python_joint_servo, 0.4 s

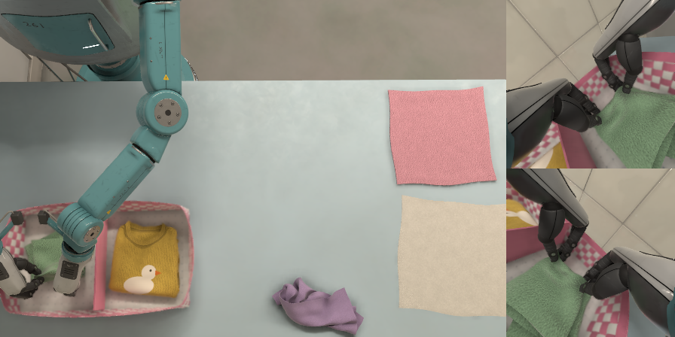R joints 79 13 -70 54 57 -50 29, 697 -60 834, -2 18 -98, 97 26 2, 3, tips 17 38 125, 21 55 126, 5 56 125. L joints 76 7 -64 52 47 -53 32, 696 23 835, -1 -18 -98, -97 22 -3, 0, tips 16 -36 125, 22 -51 126, 4 -52 124. Torso joints 242. Base. Camera 733 442 2042, -23 0 -97, 1 100 0
right.servo_j([1.375, 0.234, -1.219, 0.948, 0.988, -0.875, 0.499])
right.gripper.move(0.003)
right.move_thumb(0.017, 0.038, 0.125)
right.move_index(0.021, 0.055, 0.126)
right.move_middle(0.005, 0.056, 0.125)
left.servo_j([1.333, 0.120, -1.110, 0.902, 0.817, -0.929, 0.565])
left.gripper.move(0.000)
left.move_thumb(0.016, -0.036, 0.125)
left.move_index(0.022, -0.051, 0.126)
left.move_middle(0.004, -0.052, 0.124)
torso.move(0.242)
base.move(0.000, 0.000, 0.000)

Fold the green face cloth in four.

right.servo_j([1.403, 0.326, -1.207, 1.185, 0.931, -0.993, 0.643])
right.gripper.move(0.000)
right.move_thumb(0.019, 0.070, 0.110)
right.move_index(0.019, 0.032, 0.115)
right.move_middle(0.005, 0.046, 0.120)
left.servo_j([1.364, 0.213, -1.127, 1.135, 0.812, -1.045, 0.671])
left.move_thumb(0.019, -0.069, 0.109)
left.move_index(0.018, -0.027, 0.114)
left.move_middle(0.004, -0.044, 0.120)
